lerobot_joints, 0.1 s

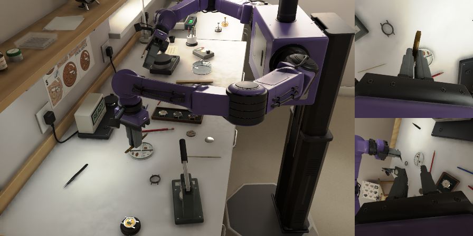R joints 96 52 88 110 103 38 24, 533 -15 1116, 30 81 -50, 40 -58 -71, 30. L joints 108 54 70 88 68 102 56, 558 312 1009, 1 0 -100, 83 -56 1, 10. Torso joints 776. Base. Camera 394 1117 1674, 3 -81 -58, -100 -1 -4
{"right_j1.pos": 96.3, "right_j2.pos": 51.6, "right_j3.pos": 87.7, "right_j4.pos": 110.3, "right_j5.pos": 102.9, "right_j6.pos": 38.4, "right_j7.pos": 24.1, "right_grip.pos": 32, "left_j1.pos": 107.6, "left_j2.pos": 53.8, "left_j3.pos": 70.3, "left_j4.pos": 88.0, "left_j5.pos": 68.3, "left_j6.pos": 102.2, "left_j7.pos": 55.9, "left_grip.pos": 10, "t1.pos": 775.8, "forward.pos": 0.0, "left.pos": 0.0, "turn_left.pos": 0.0}

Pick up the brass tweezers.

{"right_j1.pos": 96.2, "right_j2.pos": 51.6, "right_j3.pos": 87.8, "right_j4.pos": 110.3, "right_j5.pos": 102.9, "right_j6.pos": 38.4, "right_j7.pos": 24.1, "right_grip.pos": 32, "left_j1.pos": 108.3, "left_j2.pos": 52.8, "left_j3.pos": 70.1, "left_j4.pos": 89.5, "left_j5.pos": 68.4, "left_j6.pos": 101.4, "left_j7.pos": 49.1, "left_grip.pos": 0, "t1.pos": 775.8, "forward.pos": 0.0, "left.pos": 0.0, "turn_left.pos": 0.0}
